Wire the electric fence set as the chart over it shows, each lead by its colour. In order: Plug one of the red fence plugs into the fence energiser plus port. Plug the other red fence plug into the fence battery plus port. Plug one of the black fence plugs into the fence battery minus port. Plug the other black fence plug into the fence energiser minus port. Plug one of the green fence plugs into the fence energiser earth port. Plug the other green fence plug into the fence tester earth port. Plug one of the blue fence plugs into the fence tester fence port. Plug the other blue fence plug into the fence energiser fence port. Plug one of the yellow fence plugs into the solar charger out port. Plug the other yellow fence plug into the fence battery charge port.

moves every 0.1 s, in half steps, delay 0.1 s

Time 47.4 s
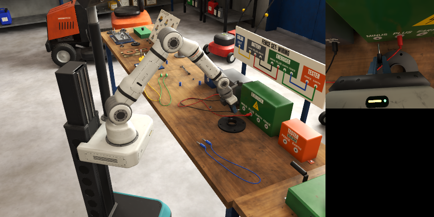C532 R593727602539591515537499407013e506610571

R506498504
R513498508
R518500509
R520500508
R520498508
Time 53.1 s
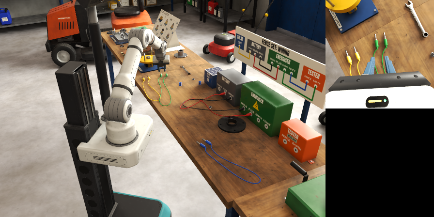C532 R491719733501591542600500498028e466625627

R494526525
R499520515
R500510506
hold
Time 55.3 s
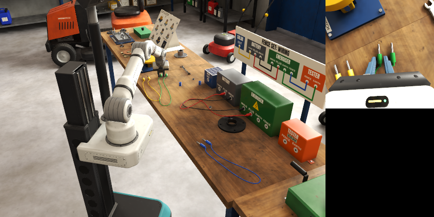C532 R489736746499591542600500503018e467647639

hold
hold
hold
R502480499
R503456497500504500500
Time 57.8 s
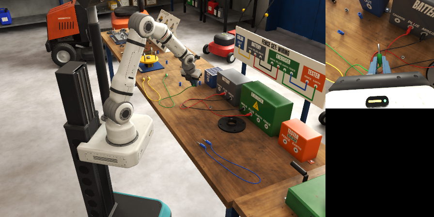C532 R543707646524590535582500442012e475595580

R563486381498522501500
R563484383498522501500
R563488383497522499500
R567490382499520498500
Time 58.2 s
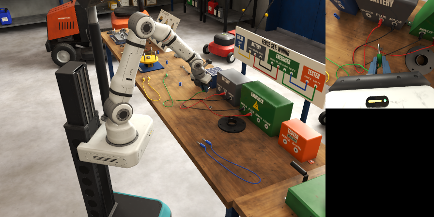C532 R556703621529591531572501431012e476592569

R567498382500520500500
R570508383500522500500
R569522386498522501500
R571534391497522499500
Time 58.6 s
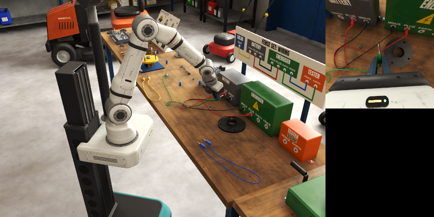C532 R570704597533590527561501421012e480592562

R570548396497520499500
R570558402500520500500
R572560414500520500500
R571560431499518498500
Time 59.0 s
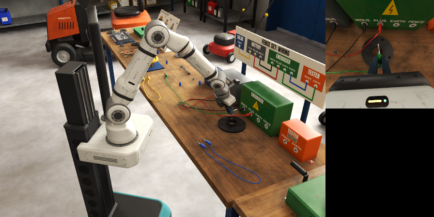C532 R584714576536591522549501413012e492598556

R567556462497516499500
R564548491499512498500
R559534511500508500500
R550522517500504500500
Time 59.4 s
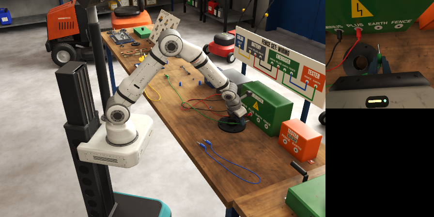C532 R598725569539591517540500408012e506607554

R535510516
R523502511499502498500
R513498506
hold
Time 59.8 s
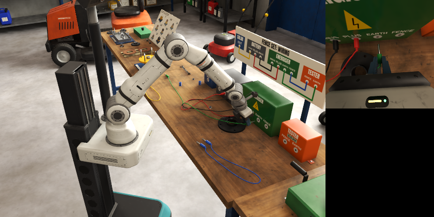C532 R605727572539591516538500408012e512613556

hold
hold
hold
hold
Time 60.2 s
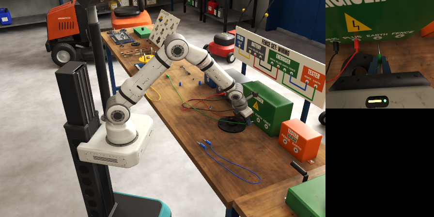C532 R605727572539590516538500408012e512613556

hold
R508500504
R515500507
R518500509
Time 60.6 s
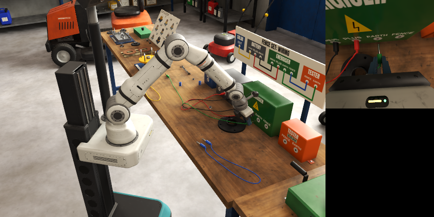C532 R606727572539591516538500408012e513613556

R518500509
R517500507
R520500508
R522498509
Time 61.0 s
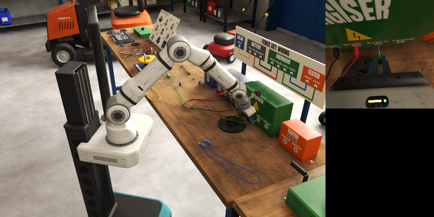C532 R610727574539591516538500408012e515616557

R525500511
R527500510
R532500512
R532500512
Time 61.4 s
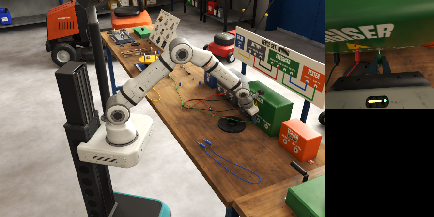C532 R614727576538591516538500408013e517618558

R534500514
hold
hold
hold
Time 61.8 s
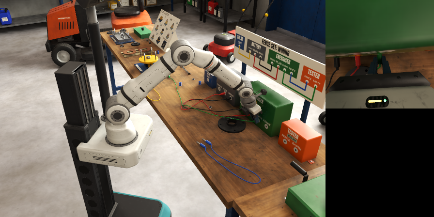C532 R617727577538591516538500408012e519621559

R505500502
R497500499
R495498498
hold
hold
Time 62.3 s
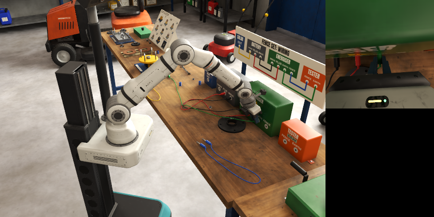C532 R617727577540590516538500408012e518620558

R495498498501500502510
R495498498501500502509
hold
hold
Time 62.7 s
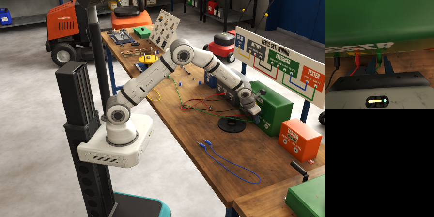C532 R616727576539591517538500408022e518620558

R498498501500500500507
R490480497
R480460496500498500500
R456446502500494500500
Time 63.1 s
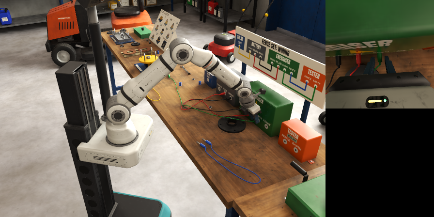C532 R615724576539591517538500408028e517618558

R433444515500490500500
R410452533500484500500
R394464549500480500500
R389476565500476500500
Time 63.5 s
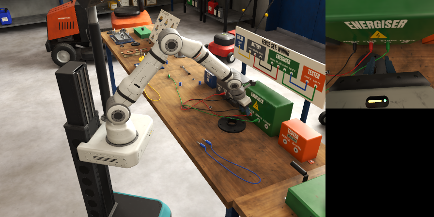C532 R600714580538590520546500411028e506607558

R391484576498474501500
R397492588499474503500
R407496599501476502500
R419500608501476502500
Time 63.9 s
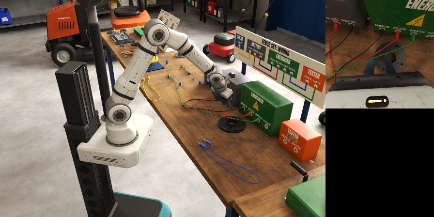C532 R578711597534591526561500421028e492598562

R427502614501474502500
R433504618501474502500
R437504619500474500500
R438504621502474499500
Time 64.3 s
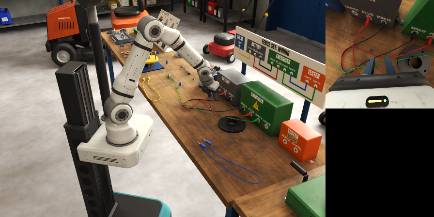C532 R563711620528591531574500433028e485596570

R438504621502476499500
R438506621501476502500
R437506619501474502500
R437506619501474502500
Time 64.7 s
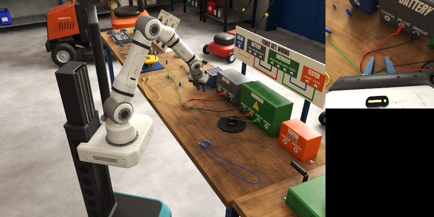C532 R550713645522591535585500447028e482598580

R437504619502476499500
R438504621502476499500
R438504621502474499500
R437504619501474502500
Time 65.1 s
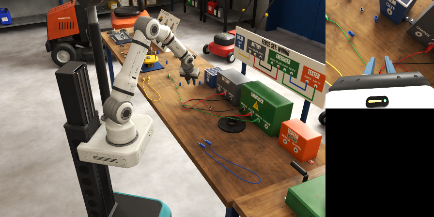C532 R537714669516591539593500462028e480601591

R437506619501476502500
R438506621500476500500
R437506619502474499500
R437504619503474501500
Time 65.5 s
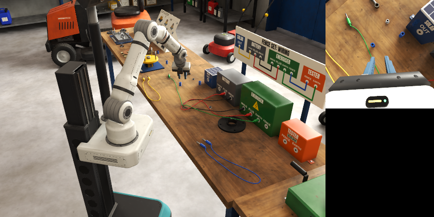C532 R524715694509591541598500479028e478608604

R438504616503476501500
R443506611500478500500
R448510602500480500500
R458516588502482499500
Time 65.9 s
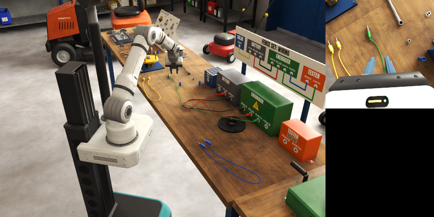C532 R512716717502591541600500496028e475618617

R465522576503484501500
R476526559503488501500
R486528545502492499500
R493526528
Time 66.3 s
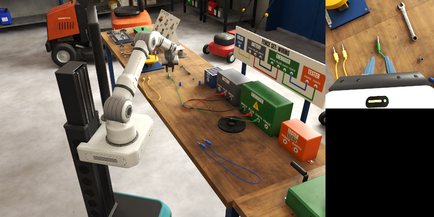C532 R505721732497591542600500506028e474630627

R497520516500498500500
R500510506
hold
hold
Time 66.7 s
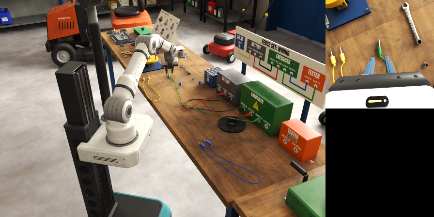C532 R504724735497591542600500508028e474635631

hold
hold
R499512511
R499526522500502500500
R497536528
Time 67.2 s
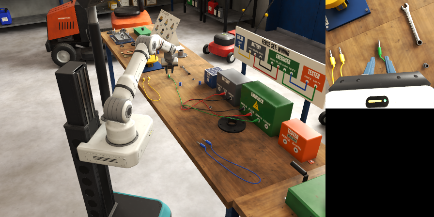C532 R504726736497591542600500508028e474636631

R499536528502502499500
R499532522
R500530517
R498524511
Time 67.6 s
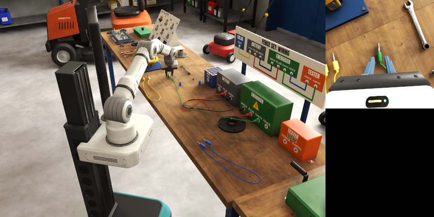C532 R504733741497591542600500506028e475645635

R498518505
R499508503
hold
hold
R500502500500502500472
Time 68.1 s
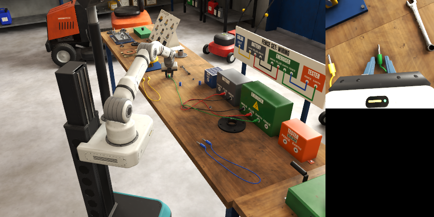C532 R504736742497590543600500506028e475648637

hold
hold
hold
hold
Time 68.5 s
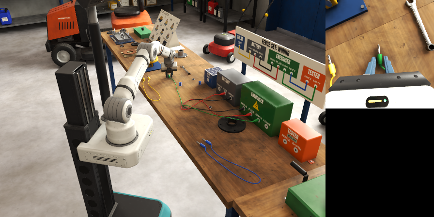C532 R503736742498590543600500505018e475648637

hold
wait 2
R500480500
R499456498500502500500
R492426490500506500500
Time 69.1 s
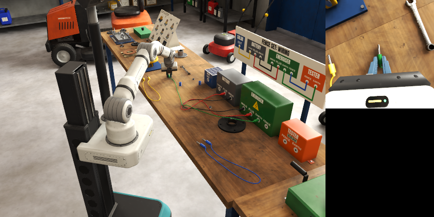C532 R504735742498590543600500505013e474647637

R480414477500508500500
R462408458500510500500
R448410440500514500500
R438416424500516500500
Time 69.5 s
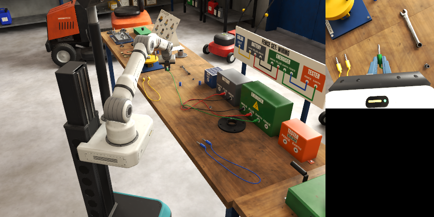C532 R500719738500590543600500500013e470633631

R434428413498514501500
R446440398498514501500
R464450388498516501500
R495464379498516501500
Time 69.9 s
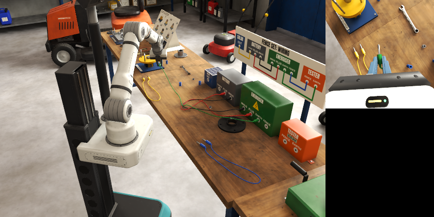C532 R487704720505590543599500489013e461611615

R523480376498516501500
R551498379498516501500
R565508382498516501500
R573512386498516501500
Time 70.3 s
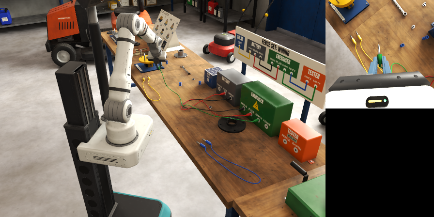C532 R490699696510590542598500478013e458597596

R574512388500516500500
R574512390500516500500
R574512388498516501500
R576512387497516499500
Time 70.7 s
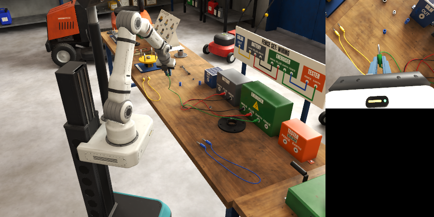C532 R505701673514590541595501468013e461592584

R576514387497516499500
R576514387499516498500
R576514387500516500500
R576512387498516501500
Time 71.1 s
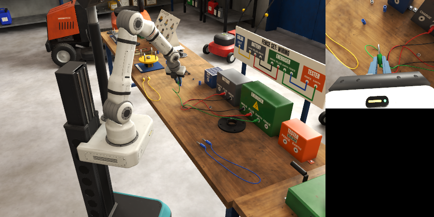C532 R520704650518590539590500457013e464590574

R574512388498516501500
R574514390497516499500
R576514387499516498500
R576512387499516498500
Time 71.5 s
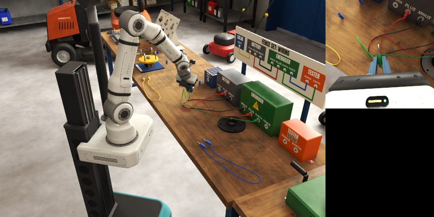C532 R535706627522590537585501448013e467589567

R576512387498516501500
R576514387498516501500
R576514387498516501500
R576514387499516498500
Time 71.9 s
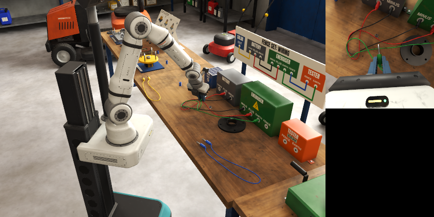C532 R551709604526590534579501439013e474590561

R576512387499516498500
R576512387499516498500
R576514387498516501500
R576514387498516501500
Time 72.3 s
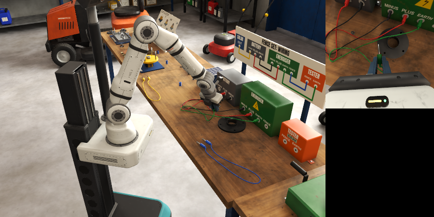C532 R566711581530590532572501430013e483593554

R576512387500516500500
R576512387499518498500
R576512387499516498500
R574512390497516499500
